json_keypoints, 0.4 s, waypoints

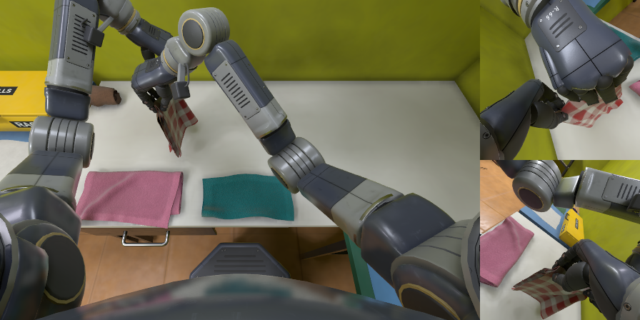R 466 203 1027, 7 15 -99, 4 99 15, 0, tips 15 35 125, 23 50 126, 4 50 127, -12 48 122, -28 49 109. L 571 201 1027, 7 15 -99, -2 99 15, 0, tips 16 -37 126, 22 -52 126, 5 -51 127, -12 -47 122, -27 -49 109. Base. Head 0 62. Camera 99 1 1440, 47 0 -88, 0 -100 0
{"right": {"points": [458.5, 185.4, 1145.4, 465.8, 192.9, 1025.4, 466.7, 212.7, 1028.4], "thumb": [14.6, 35.3, 124.6], "index": [22.8, 50.5, 125.6], "middle": [4.2, 50.1, 126.9], "ring": [-12.4, 47.7, 122.1], "little": [-27.8, 49.3, 109.4]}, "left": {"points": [562.3, 183.0, 1145.7, 570.5, 210.7, 1028.8, 570.9, 190.9, 1025.9], "thumb": [15.6, -36.8, 125.6], "index": [22.3, -51.7, 126.0], "middle": [4.8, -50.5, 127.1], "ring": [-12.3, -47.5, 122.1], "little": [-27.2, -49.0, 108.7]}, "base": [0.0, 0.0, 0.000], "head": [-0.001, 1.083]}

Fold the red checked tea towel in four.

{"right": {"points": [456.9, 249.9, 1141.2, 464.6, 268.3, 1022.4, 465.6, 287.7, 1027.2], "thumb": [19.3, 68.2, 109.1], "index": [19.0, 34.5, 116.9], "middle": [5.0, 37.9, 120.2], "ring": [-12.3, 47.9, 121.8], "little": [-27.8, 49.7, 109.4]}, "left": {"points": [562.5, 247.4, 1141.3, 570.6, 285.5, 1027.4, 570.9, 266.1, 1022.6], "thumb": [18.8, -71.9, 108.8], "index": [19.4, -33.4, 118.0], "middle": [5.0, -37.6, 120.4], "ring": [-12.2, -48.0, 121.2], "little": [-27.1, -50.0, 109.7]}, "base": [-0.9, 0.0, 0.000], "head": [-0.001, 1.081]}
